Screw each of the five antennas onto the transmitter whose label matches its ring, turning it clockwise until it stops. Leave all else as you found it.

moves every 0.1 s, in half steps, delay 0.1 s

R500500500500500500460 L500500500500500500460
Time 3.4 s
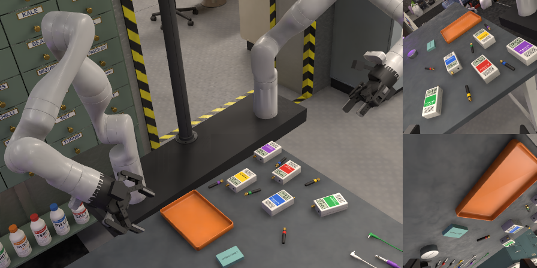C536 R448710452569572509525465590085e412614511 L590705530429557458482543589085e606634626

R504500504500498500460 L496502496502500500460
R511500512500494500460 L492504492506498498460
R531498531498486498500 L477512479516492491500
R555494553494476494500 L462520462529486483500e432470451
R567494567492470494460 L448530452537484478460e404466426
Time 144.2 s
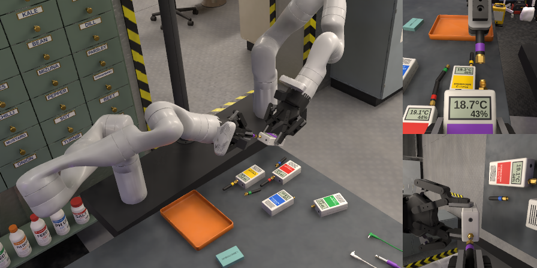C536 R514708520563557552456582463008e393682448 L533722532439560448435500576044e603630635

R502500500e498500500
Re498500500
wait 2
R502502502
R502504504
R504506506
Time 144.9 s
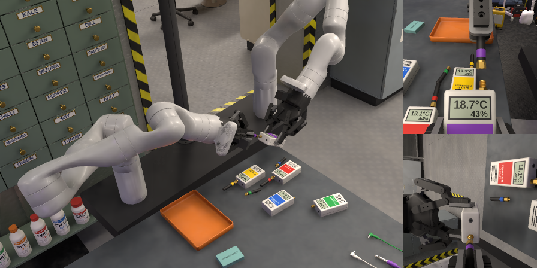C536 R515709520563557552456582463008e394682448 L533722532438559448436500577044e606632635

R504506506
R504506506
R504504504
R504504504
R504504504
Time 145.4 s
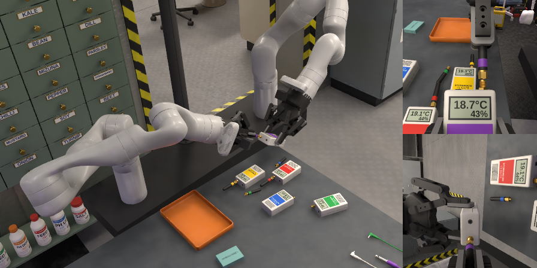C536 R516710522563557552456582463008e396681448 L533722532438559448436500577044e606632635

hold
R502500502502502502500
R500500502515512511500
R500500502529524523500
R500500500538534532500
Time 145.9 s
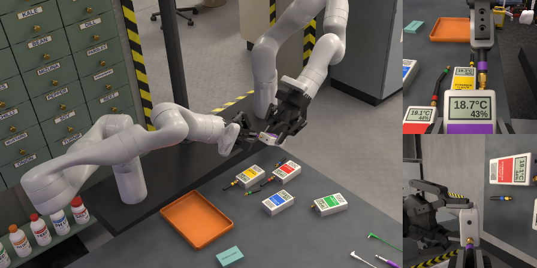C536 R516711522563557552449581473008e395678449 L533722532438559448436500577044e606632635

R502500500544540536500
R500500502546544538500
R500500502548544540500
R500500502550544540500
R502500500550546542500
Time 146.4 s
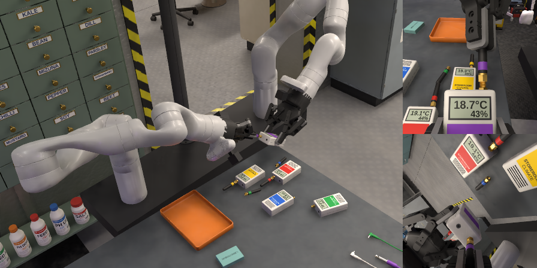C536 R516711522563557553423556531008e391665456 L533722532438559448436500576044e606632635

R500500502550546544500
R502500502550548544500
R502500500550548544500
R500500502552548544500
R500500500554550543500
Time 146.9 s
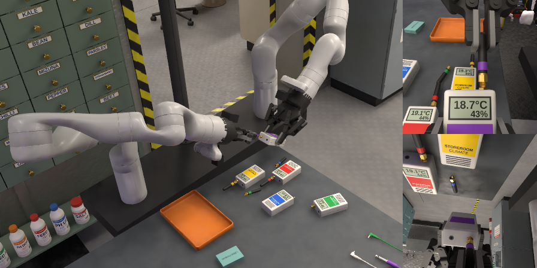C536 R516711522563557553438496578008e390651466 L533722532438559448435500576044e606632635

R500500500552550546500
R502500502552548546500
R502500502552548546500
R500502500552548544500
R500500502552548544500
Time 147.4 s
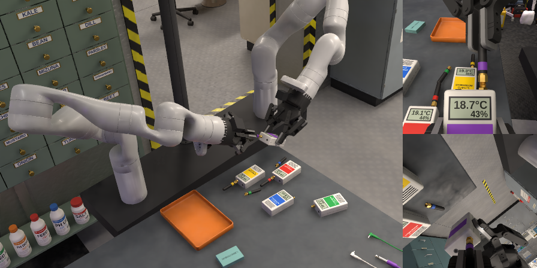C536 R516711522563557553493437577008e392639476 L533722532438559448435500576044e606632635

R500500500552548544500
R502500502550546544500
R502502500548544542500
R502500502546542540500
R500500500546542540500
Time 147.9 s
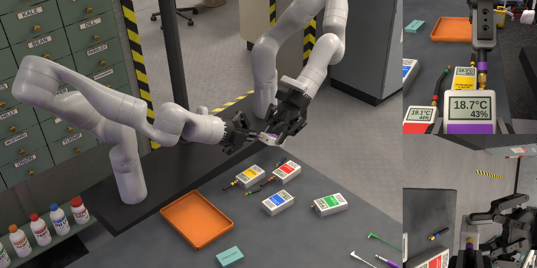C536 R516711522563557553550418528008e397628487 L533722532439559448435500576044e605631635

R500500500544540538500
R502502500544540538500
R502502500542538536500
R500500502540538534500
R500500502540538534500e534470548
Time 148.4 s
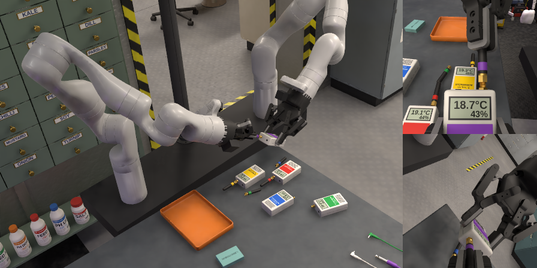C536 R516711522563557553576442471008e403621497 L533723532439559448435500576044e605631635

R500502500540536534500e549466560
R502502500540536534500e553470560
R502500500540538536500e549474558
R500500502540536536500e545480552
R500502502538534532500e540486542
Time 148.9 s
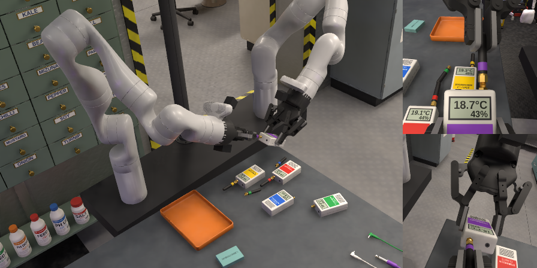C536 R516711522563557553571483432008e413615509 L533722532439559448435500576044e605631635

R500502500535534530500e534490534
R500502500536532532500e531492531
R500502500535532530500e529494527
R502502500533532530500e525496523
R500500502533530530500e525496521
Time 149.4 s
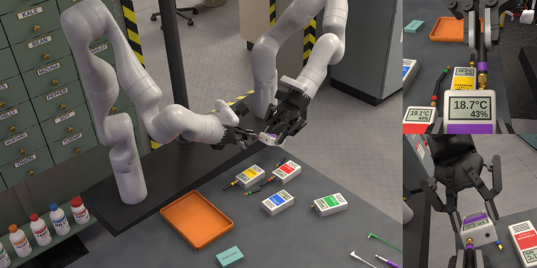C536 R516711522563557552540534415008e424611520 L533723532438559448436500576044e605631635

R500500502535530528500e525498519
R500502500535532528500e523498517
R502502500533532528500e523498517
R500502500535532528500e523500515
R500500502535530528500e523500515
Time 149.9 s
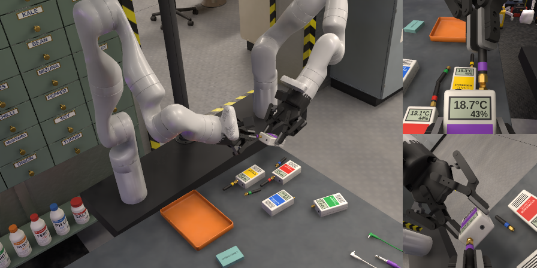C536 R516711522563557552500567426008e430611525 L533722532438559448436500576044e605631635

R500500502533530528500e521500515
R502500502533530528500e521500515
R500502500535530528500e523502513
R500502500533530526500e520502509
R500500502531528527500e514502507
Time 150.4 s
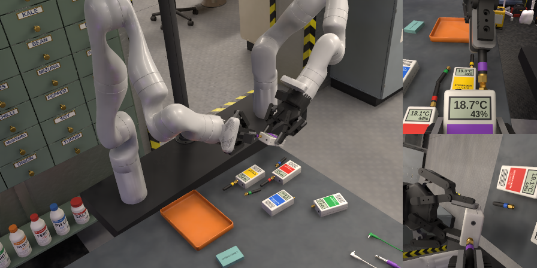C536 R516711522563557552461582457008e435611529 L533722532438559448436500576044e605631635

R500500502521518517500
R502500500508506506500
hold
R500500500
R500500502500500500511
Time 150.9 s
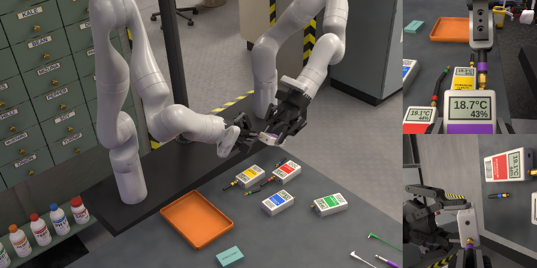C536 R517711522563558552448581473008e436611529 L533722532438559448436500576044e606631635

hold
hold
hold
hold
hold
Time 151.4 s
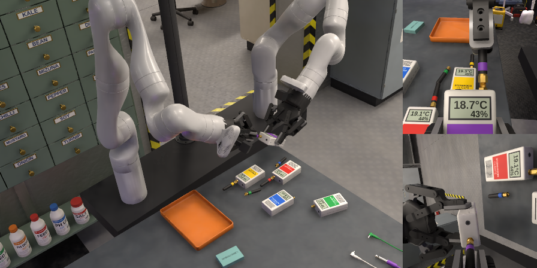C536 R517711522563558552448581473019e436611530 L533722532438559448436500577044e606632635

R500500498500500498500
R500500498490490490500
R498500500475478479500
R500500500469470473500e490500494
R500500500467470472500e483500487
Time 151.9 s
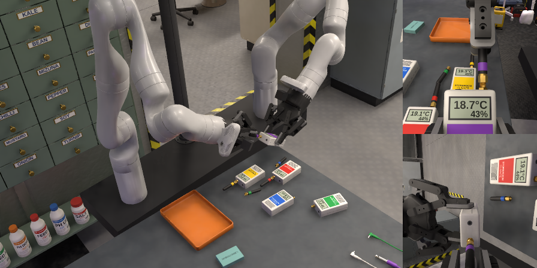C536 R516711522563557552461582457019e435611528 L533722532438559448436500577044e606632635

R500500498467470472500e479500485
R498500500465468474500e477498485
R500500500465468472500e477500487
R500500500467468472500e479500485
R500500500465470472500e477500483
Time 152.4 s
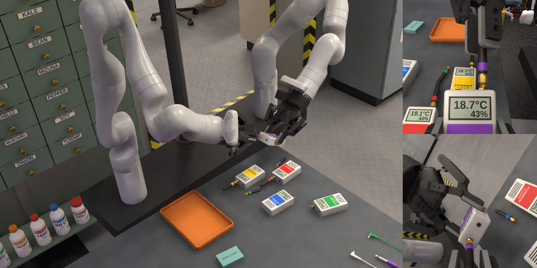C536 R516711522563557553501567426019e430611524 L533722532438559448436500577044e606632635

R500500500465470472500e477500485
R500500500465468472500e477502483
R500500498465468472500e477502479
R500500500467468472500e477504479
R500500500467468472500e475504477
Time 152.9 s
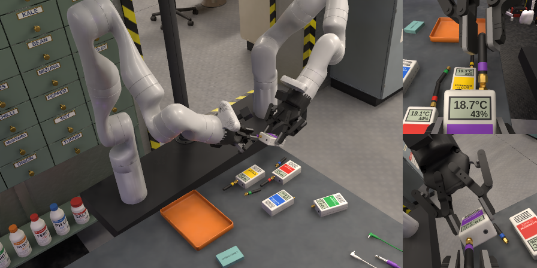C536 R516711522563558553541533415019e423612519 L533722532438559448436500577044e606632635

R500500500465468470500e471506477
R500500500462468468500e469506475
R498500500463466470500e467510470
R500500500462464468500e464512464
R500500500460464466500e458518456
